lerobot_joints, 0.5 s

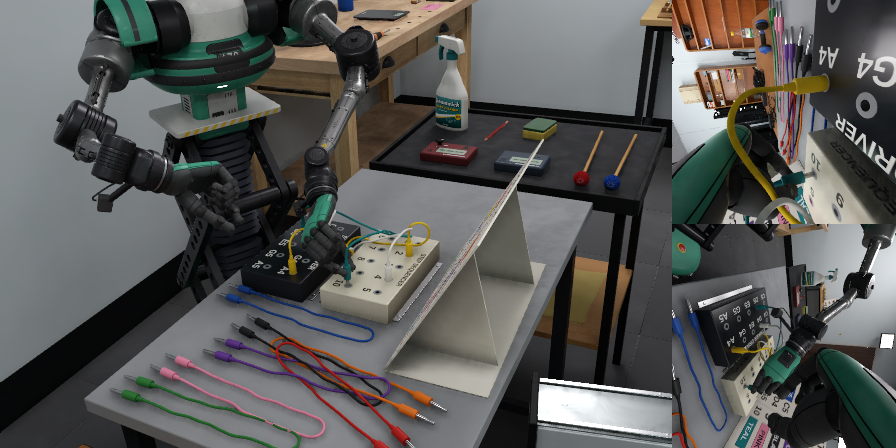R joints 58 36 -24 55 97 -96 -137, 601 -259 1016, 56 43 -71, -61 79 0, 8, tips 15 30 124, 16 63 125, 6 44 74, -10 40 66, -21 39 60. L joints 79 5 -109 59 13 -28 24, 662 -79 883, 76 23 -61, -29 96 -1, 0, tips 15 -37 124, 16 -59 126, 7 -44 67, -9 -40 59, -21 -40 54. Torso joints 312. Base. Camera 1606 -675 1550, -76 47 -46, 55 83 -7
{"right_j1.pos": 57.9, "right_j2.pos": 35.5, "right_j3.pos": -24.4, "right_j4.pos": 55.0, "right_j5.pos": 97.4, "right_j6.pos": -95.7, "right_j7.pos": -137.1, "right_grip.pos": 9, "right_thumb_x.pos": 14.9, "right_thumb_y.pos": 30.0, "right_thumb_z.pos": 124.4, "right_index_x.pos": 15.7, "right_index_y.pos": 63.0, "right_index_z.pos": 125.1, "right_middle_x.pos": 6.3, "right_middle_y.pos": 43.7, "right_middle_z.pos": 74.1, "right_ring_x.pos": -10.1, "right_ring_y.pos": 40.0, "right_ring_z.pos": 66.2, "right_little_x.pos": -21.3, "right_little_y.pos": 39.0, "right_little_z.pos": 59.9, "left_j1.pos": 78.9, "left_j2.pos": 4.6, "left_j3.pos": -108.9, "left_j4.pos": 59.5, "left_j5.pos": 12.6, "left_j6.pos": -28.2, "left_j7.pos": 23.8, "left_grip.pos": 0, "left_thumb_x.pos": 15.2, "left_thumb_y.pos": -36.9, "left_thumb_z.pos": 124.1, "left_index_x.pos": 15.8, "left_index_y.pos": -58.6, "left_index_z.pos": 125.8, "left_middle_x.pos": 6.8, "left_middle_y.pos": -43.8, "left_middle_z.pos": 66.5, "left_ring_x.pos": -9.5, "left_ring_y.pos": -40.3, "left_ring_z.pos": 58.8, "left_little_x.pos": -21.2, "left_little_y.pos": -40.0, "left_little_z.pos": 53.5, "t1.pos": 311.9, "forward.pos": 0.0, "left.pos": 0.0, "turn_left.pos": 0.0}

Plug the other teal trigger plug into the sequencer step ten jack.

{"right_j1.pos": 58.4, "right_j2.pos": 35.2, "right_j3.pos": -24.6, "right_j4.pos": 54.1, "right_j5.pos": 97.2, "right_j6.pos": -95.8, "right_j7.pos": -137.4, "right_grip.pos": 8, "right_thumb_x.pos": 15.2, "right_thumb_y.pos": 30.7, "right_thumb_z.pos": 124.1, "right_index_x.pos": 15.5, "right_index_y.pos": 63.5, "right_index_z.pos": 125.1, "right_middle_x.pos": 5.5, "right_middle_y.pos": 43.7, "right_middle_z.pos": 74.2, "right_ring_x.pos": -10.4, "right_ring_y.pos": 40.2, "right_ring_z.pos": 65.6, "right_little_x.pos": -21.0, "right_little_y.pos": 39.0, "right_little_z.pos": 60.3, "left_j1.pos": 76.3, "left_j2.pos": 3.1, "left_j3.pos": -108.4, "left_j4.pos": 55.5, "left_j5.pos": 10.2, "left_j6.pos": -26.4, "left_j7.pos": 24.5, "left_grip.pos": 0, "left_thumb_x.pos": 20.0, "left_thumb_y.pos": -74.3, "left_thumb_z.pos": 103.6, "left_index_x.pos": 23.6, "left_index_y.pos": -21.0, "left_index_z.pos": 103.9, "left_middle_x.pos": 6.8, "left_middle_y.pos": -44.8, "left_middle_z.pos": 63.5, "left_ring_x.pos": -10.5, "left_ring_y.pos": -41.8, "left_ring_z.pos": 56.0, "left_little_x.pos": -21.2, "left_little_y.pos": -41.0, "left_little_z.pos": 51.5, "t1.pos": 311.8, "forward.pos": 0.0, "left.pos": 0.0, "turn_left.pos": 0.0}
